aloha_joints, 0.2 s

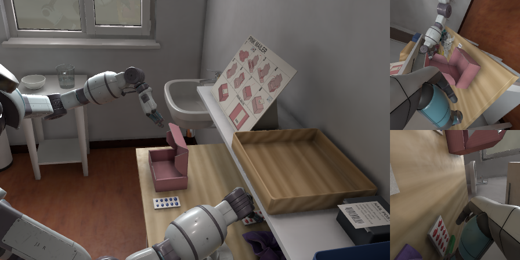R joints 90 25 -42 66 79 -53 -97, 1017 -109 832, 73 9 -68, -12 99 0, 53, tips 21 8 153, 21 108 155, 9 54 93. L joints 56 58 -3 102 91 -76 -83, 733 441 918, 57 2 -82, -4 100 0, 10, tips 22 -37 153, 24 -79 155, 9 -55 93. Torso joints 346. Base. Camera 512 -977 1746, 23 83 -51, 97 -22 8
[0.983, 1.011, -0.056, 1.786, 1.595, -1.323, -1.444, 0.08, 0.022, -0.037, 0.153, 0.024, -0.079, 0.155, 0.009, -0.055, 0.093, 1.565, 0.430, -0.740, 1.146, 1.386, -0.931, -1.698, 0.44, 0.021, 0.008, 0.153, 0.021, 0.108, 0.155, 0.009, 0.054, 0.093, 0.346, 0.000, 0.000, 0.000]

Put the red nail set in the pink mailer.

[0.981, 1.011, -0.055, 1.788, 1.595, -1.322, -1.444, 0.08, 0.022, -0.037, 0.153, 0.024, -0.079, 0.155, 0.009, -0.054, 0.092, 1.565, 0.398, -0.734, 1.070, 1.404, -0.919, -1.777, 0.42, 0.021, 0.010, 0.153, 0.021, 0.107, 0.155, 0.008, 0.054, 0.093, 0.346, 0.000, 0.000, 0.000]
